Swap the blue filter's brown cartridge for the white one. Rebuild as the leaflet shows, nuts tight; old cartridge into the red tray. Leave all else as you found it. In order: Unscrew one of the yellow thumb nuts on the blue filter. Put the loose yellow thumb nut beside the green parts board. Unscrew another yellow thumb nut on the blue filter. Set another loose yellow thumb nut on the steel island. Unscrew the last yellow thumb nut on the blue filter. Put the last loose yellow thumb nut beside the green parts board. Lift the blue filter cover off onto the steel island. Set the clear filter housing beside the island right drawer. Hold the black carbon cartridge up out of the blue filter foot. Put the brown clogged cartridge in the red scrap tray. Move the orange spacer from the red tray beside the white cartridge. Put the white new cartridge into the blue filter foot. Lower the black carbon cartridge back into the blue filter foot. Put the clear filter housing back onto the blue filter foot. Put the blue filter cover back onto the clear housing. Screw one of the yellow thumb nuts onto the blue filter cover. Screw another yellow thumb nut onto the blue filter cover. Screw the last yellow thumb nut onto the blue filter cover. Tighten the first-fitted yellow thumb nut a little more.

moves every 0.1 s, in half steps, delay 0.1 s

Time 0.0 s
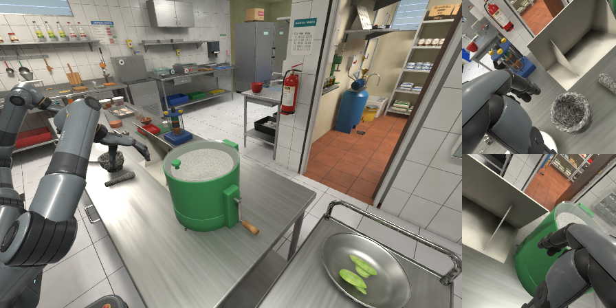C531 R400597402500600501580499560096t517487622i529606624m506607625r482607621e406582307 L295593473500600500420500439096t517513622i529394623m506393625r482393621e232615425

hold
R500498500 L500498500
R500492500e500492500 L500492500e500492500
R500484498e500484500 L500484500e500484500
R500476498e500476500 L500476498e500476500
R500470498e500470500 L500470498e500470500
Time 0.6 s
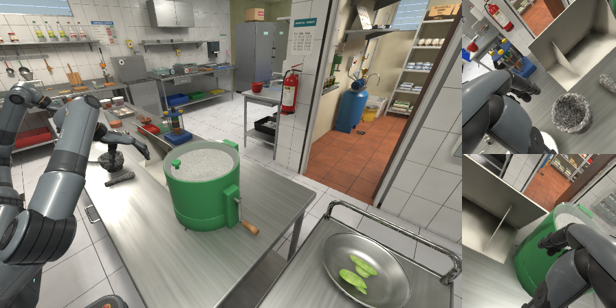C531 R400595402500600500580500560096t517487622i529606624m506607625r482607621e406579307 L295591473500600500420500439096t517513622i529394623m506393625r482393621e232612425

R500462500e500462500 L500462500e500464500
R500456500e500458500 L500456500e500458500
R500452500e499456502 L500450500e502454501
R500448500e497456503 L500448500e505454503
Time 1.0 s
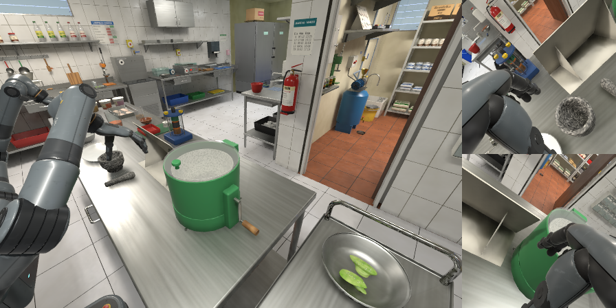C531 R400586402500600500580500560096t517487622i529606624m506607625r482607621e406570308 L295582473500600500420500439096t517513622i529394623m506393625r482393621e233603425

R500454500e498456500 L500454500e502456501
R500458500e500458500 L500458498e500458500
R500458500e500458500 L500458498e500458500
R500458500e500458500 L500458500e500458500
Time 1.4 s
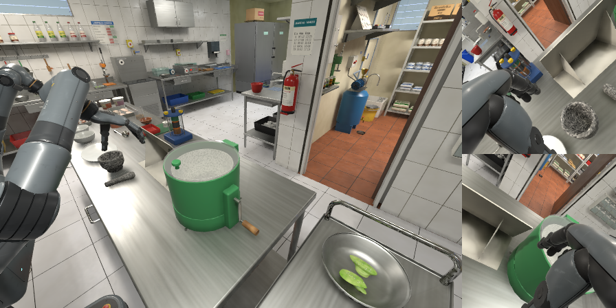C531 R400577402500600500580500560096t517487622i529606624m506607625r482607621e406563308 L295573473500600500420500439096t517513622i529394623m506393625r482393621e233595425

R500460500e502460500 L500460500e500460500
R500460500e502460500 L500460500e500460500
R500458500e500458500 L500458500e500458500
R500458498e500458498 L500458500e500458498
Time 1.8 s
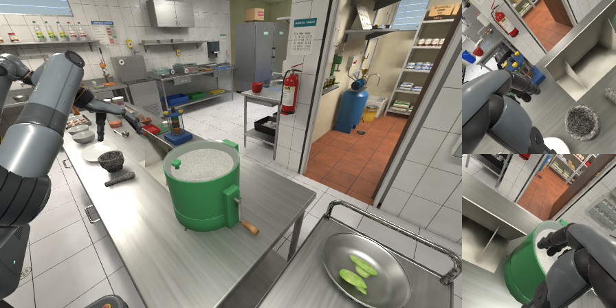C531 R400568402500600501580500560096t517487622i529606624m506607625r482607621e406554308 L295564473500600500420500439096t517513622i529394623m506393625r482393621e233586425

R500462498e500460498 L500462500e500460498
R500462500e500462500 L500462500e500462500
R500462500e500462500 L501462498e500462500
R500460500e500462500 L502460500e500462500
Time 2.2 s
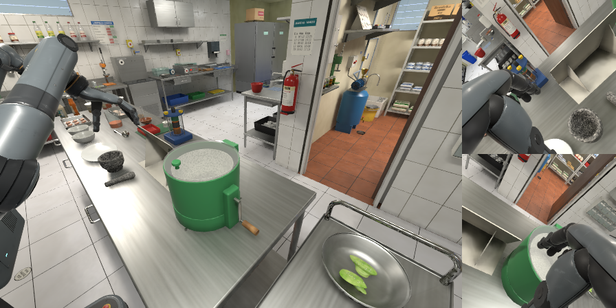C531 R400559402500600501580499560096t517487622i529606624m506607625r482607621e406545308 L295555473500600500420500439096t517513622i529394623m506393625r482393621e233577425

R500460500e500460500 L500460500e500462500
R500458500e500460500 L500458498e500460500
R500460500e500460500 L500460498e500460500
R500462498e502460500 L500462500e500462500
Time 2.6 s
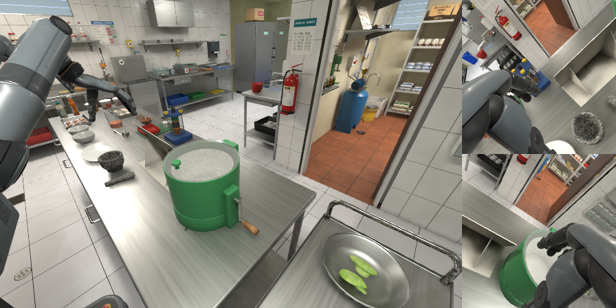C531 R400550402500600500580500560096t517487622i529606624m506607625r482607621e405536308 L295546473500600500420500439096t517513622i529394623m506393625r482393621e233569425

R500460498e502458500 L500458500e500458500
R500456500e500456500 L500456500e500456500
R500456500e500456500 L500458500e500456500
R500458500e500456500 L500458500e498458499
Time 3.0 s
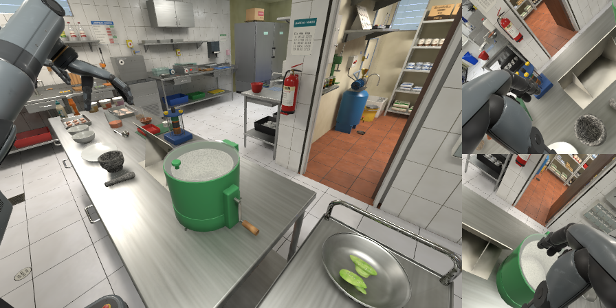C531 R400540402500600500580500560096t517487622i529606624m506607625r482607621e406525308 L295536473500600500420500439096t517513622i529394623m506393625r482393621e233557425

R500456500e500458500 L500456500e500456500
R500458500e500458500 L500456500e500458500
R500458498e500458500 L500458498e500458500
R501456498e500458500 L500458498e500458500
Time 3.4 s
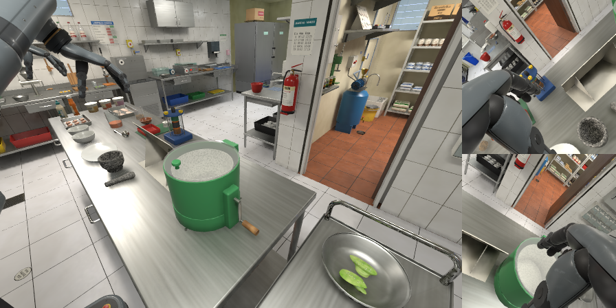C531 R400531402500600500580500560096t517487622i529606624m506607625r482607621e406515308 L295527473500600500420500439096t517513622i529394623m506393625r482393621e233548425

R502458500e500458500 L500458500e500458500
R500460500e500458500 L500458500e500458500
R500458500e500458500 L500458500e500458500
R500460500e500460500 L500462500e498460499
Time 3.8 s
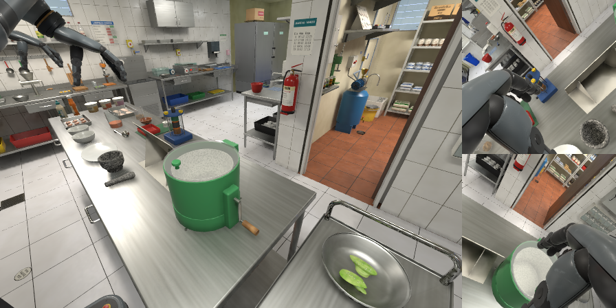C531 R400523402500600500580500560096t517487622i529606624m506607625r482607621e406508308 L295519473500600500420500439096t517513622i529394623m506393625r482393621e233541425

R500468500e501462498 L500468500e495464497
R500476498e503466497 L500474498e493470496
R500482498e504478499 L500482498e495478497
R500488500e500490500 L500490500
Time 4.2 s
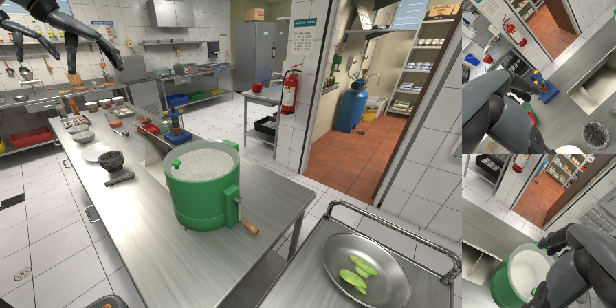C531 R400515402500600500580500560096t517487622i529606624m506607625r482607621e406499307 L295511473500600500420500439096t517513622i529394623m506393625r482393621e232532425

hold
R500498500
hold
hold
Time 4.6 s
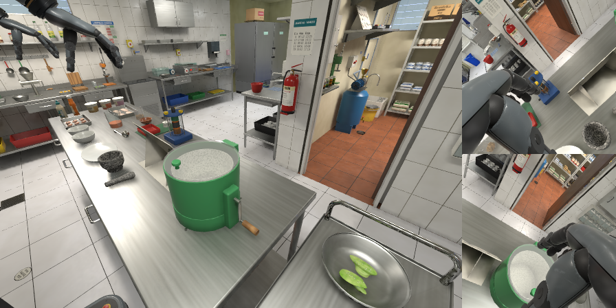C531 R400514402500600500580500560096t517487622i529606624m506607625r482607621e406499307 L295511473500600500420500439096t517513622i529394623m506393625r482393621e232532425

hold
B500500499
B500500494
B500500487
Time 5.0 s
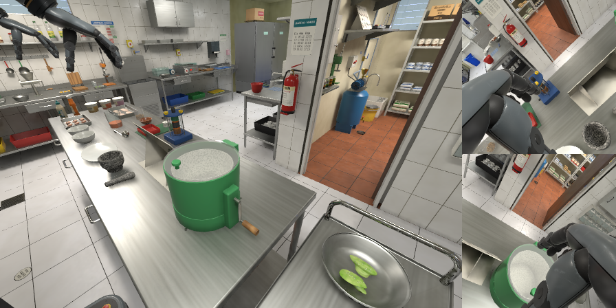C531 R400514402500600501580500560096t517487622i529606624m506607625r482607621e406499307 L295510473500600500420500440096t517513622i529394623m506393625r482393621e232532425

B500500479
L503498497 B500500472
R503500497 L505498497 B500500465
B500500459
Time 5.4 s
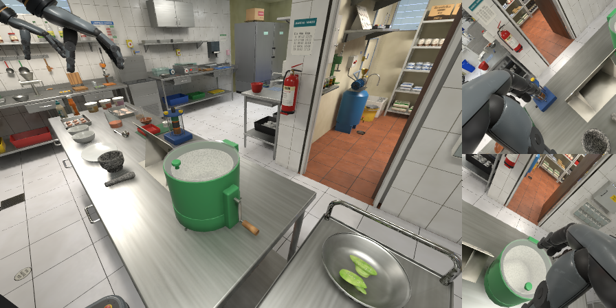C531 R405514395500600500584500554096t517487622i529606624m506607625r482607621e405499302 L305511473500600500416500445096t517513622i529394623m506393625r482393621e238532428

B500500453
R501500498 B500500448
B500500442
B500500437
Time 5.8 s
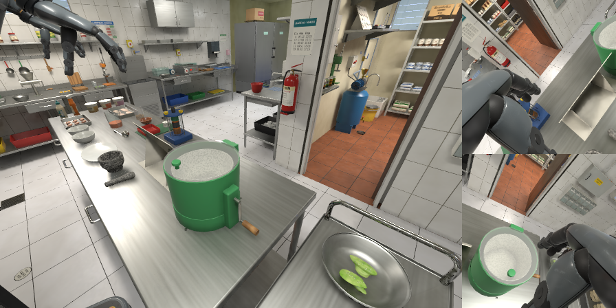C531 R417514376500600500592500539096t517487622i529606624m506607625r482607621e400499283 L331511470500600500408500460096t517513622i529394623m506393625r482393621e259532439

L501498498 B500500432
B500500429
L501498498 B500500425
R500498498 B500500422
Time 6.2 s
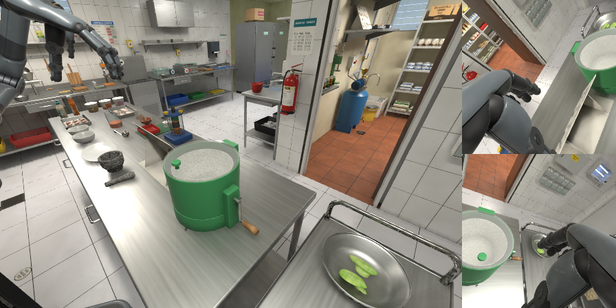C531 R425514354500600500598500521096t517487622i529606624m506607625r482607621e393499268 L359510462500600500403500478096t517513622i529394623m506393625r482393621e278532444

B500500418
L500500498 B500500417
R499500496 B500500416
B500500415
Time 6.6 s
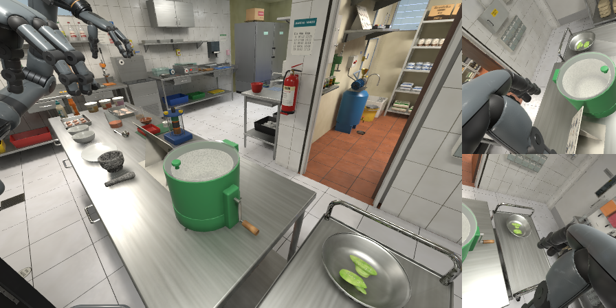C531 R429514319500600500600500494096t517487622i529606624m506607625r482607621e372499243 L395511442500600499400500505096t517513622i529394623m506393625r482393621e316532446

B500500415
B500500415
B500500417
B500500418
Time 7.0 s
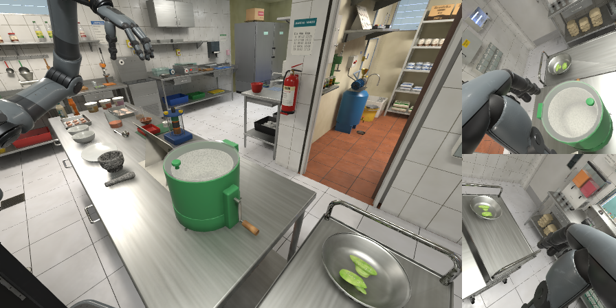C531 R425514287500600500595500469096t517487622i529606624m506607625r482607621e350499228 L423510414500600500405500530096t517513622i529394623m506393625r482393621e347532438

B500500421
B500500425
B500500428
R499498502 B500500432
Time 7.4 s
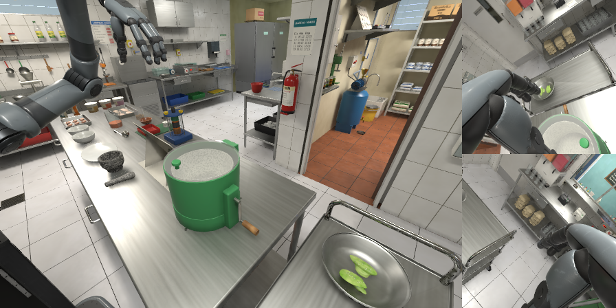C531 R413514260500600500585500448096t517487622i529606624m506607625r482607621e328499220 L441510384500600500414500551096t517513622i529394623m506393625r482393621e372532425

B500500437
B500500443
B500500448
R500500502 L499500502 B500500453
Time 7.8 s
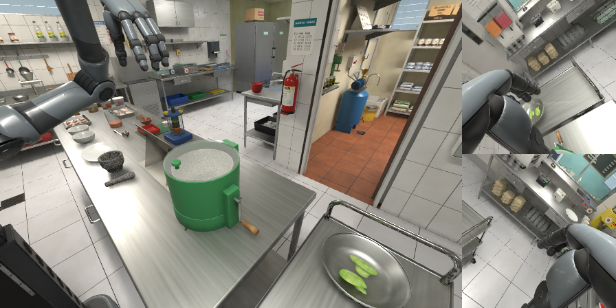C531 R402514243501600500576500435096t517487622i529606624m506607625r482607621e313499217 L449510361500600500423500564096t517513622i529394623m506393625r482393621e386532414

B500500460
B500500467
L501498504 B500500473
B500500480
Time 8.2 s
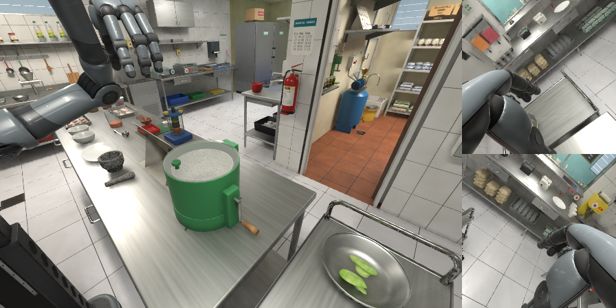C531 R393514232501600500568500426096t517487622i529606624m506607625r482607621e300499217 L452510344500600500431500573096t517513622i529394623m506393625r482393621e397532403

B500500487
R501500504 L499500502
hold
hold
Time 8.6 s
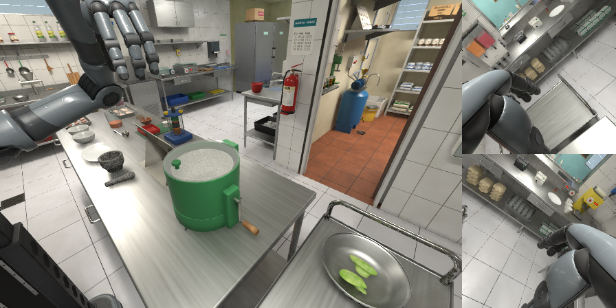C531 R390514230501600500565500424096t517487622i529606623m506607625r482607621e296499217 L453510340500600500434500575096t517513622i529394623m506393625r482393621e401532399

L500500502
hold
hold
hold
B507500500
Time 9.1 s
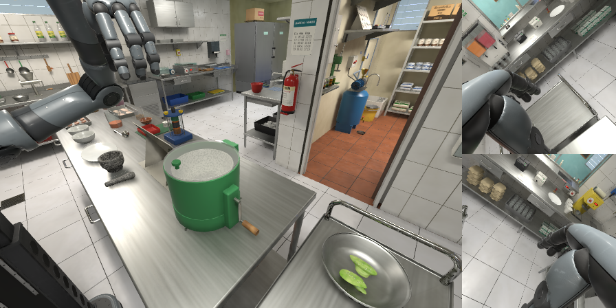C531 R390514230500600500565500424096t517487622i529606624m506607625r482607621e296499217 L453510340500600500434500575096t517513622i529394623m506393625r482393621e401532399

B521500501
B535500503
B546500504
B550500504
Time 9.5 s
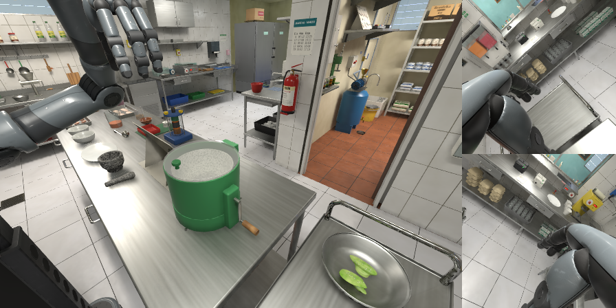C531 R394513226501600499566499425096t517487622i529606624m506607625r482607621e302499211 L457510337500600499433501575096t517513622i529394623m506393625r482393621e406532393

B547500504
B537500503
B522500502
hold
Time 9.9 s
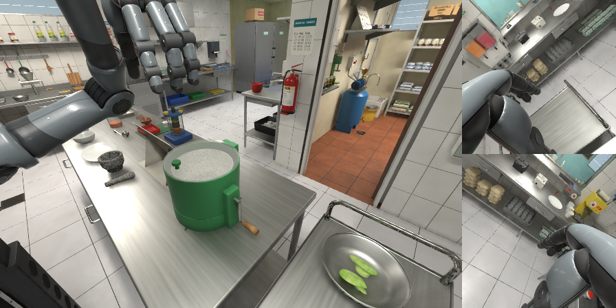C531 R412516208500600501566501425096t517487622i529606623m506607625r482607621e316499196 L473511319499600500433499574096t517513622i529394623m506393625r482393621e418532380

B503500501
B507500500
B513500499
B519500499
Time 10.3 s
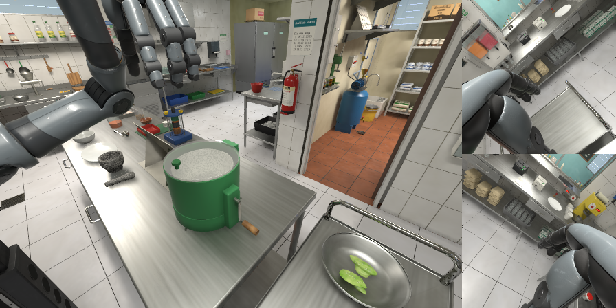C531 R410513210501600499567499426096t517487622i529606623m506607625r482607621e319499194 L472510321500600499432501574096t517513622i529394623m506393625r482393621e420532377

B524500499
B528500499
B532500500
B536500500
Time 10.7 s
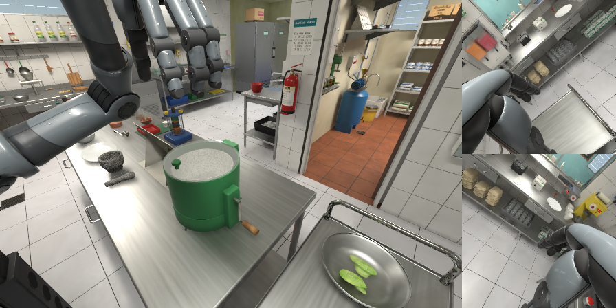C531 R419515199500600500566500425096t517487622i529606623m506607625r482607621e325499186 L481511311500600500433500574096t517513622i529394623m506393625r482393621e427532370

B540500500
B544500500
B549500500
B553500500
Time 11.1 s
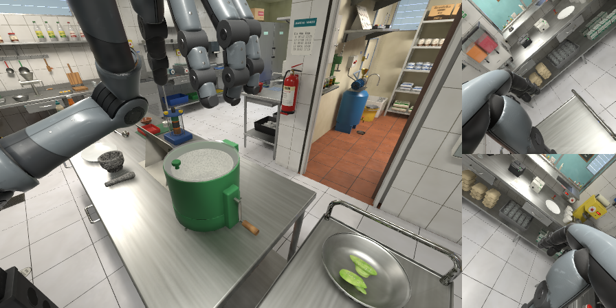C531 R429514189501600500566499425096t517487622i529606623m506607625r482607621e336499173 L491510300500600499433501574096t517513622i529394623m506393625r482393621e438532357

B556500500
B558500500
B561500500
B564500500
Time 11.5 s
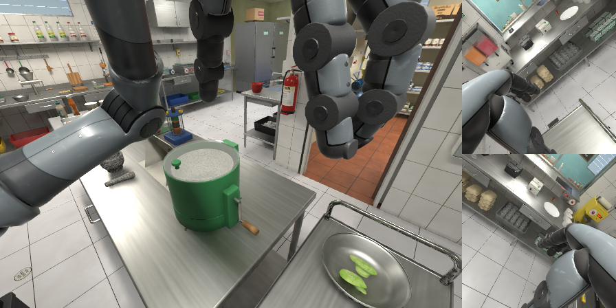C531 R448514167501600500566499425096t517487622i529606623m506607625r482607621e357499150 L510510278500600500433500574096t517513622i529394623m506393625r482393621e459532334

B566500500
B568500499
B569500499
B571500499
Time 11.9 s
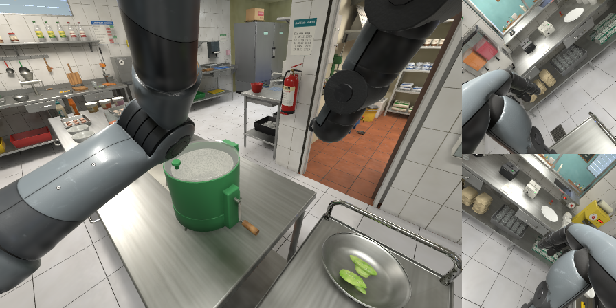C531 R465514148501600500566499425096t517487622i529606623m506607625r482607621e372499134 L527510259500600500433500574096t517513622i529394623m506393625r482393621e473532318

B572500500
B572500500
B573500500
B572500499
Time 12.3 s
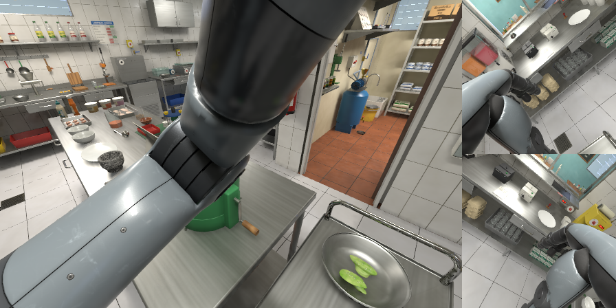C531 R486514125501600500566499425096t517487622i529606623m506607625r482607621e392499111 L548510236500600500433500574096t517513622i529394623m506393625r482393621e495532294

B572500499
B572500500
B571500500
B569500500
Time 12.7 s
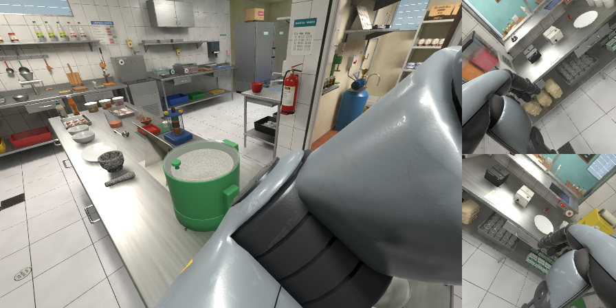C531 R507514101500600500566500425096t517487622i529606623m506607625r482607621e413499087 L569510212500600500433500574096t517513622i529394623m506393625r482393621e516532270

B568500499
B566500500
B563500500
B561500500
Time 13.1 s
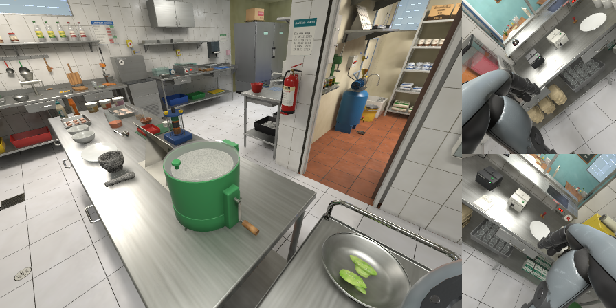C531 R529514076500600500566500425096t517487622i529606623m506607625r482607621e438499060 L591510186500600500433500574096t517513622i529394623m506393625r482393621e540532243

B558500499
B555500499
B552500500
B548500500
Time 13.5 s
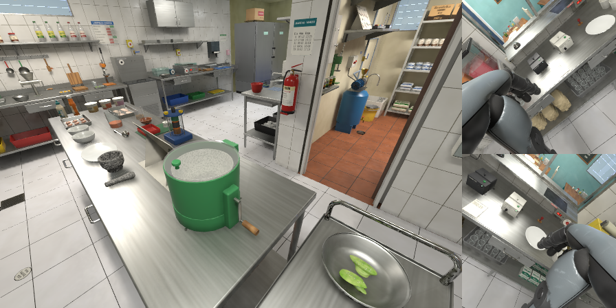C531 R544514059500600500566500425096t517487622i529606623m506607625r482607621e450499046 L606510170500600500433500574096t517513622i529394623m506393625r482393621e553532228

B544500500
B540500500
B537500500
B532500500
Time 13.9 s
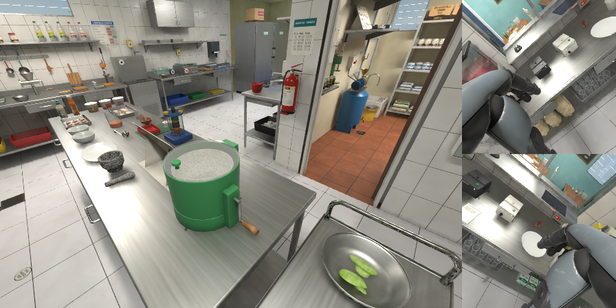C531 R557515044500600500566500425096t517487622i529606623m506607625r482607621e463499031 L619510155500600500433500574096t517513622i529394623m506393625r482393621e566532214

B528500500
B523500500
B518500500
B513500500
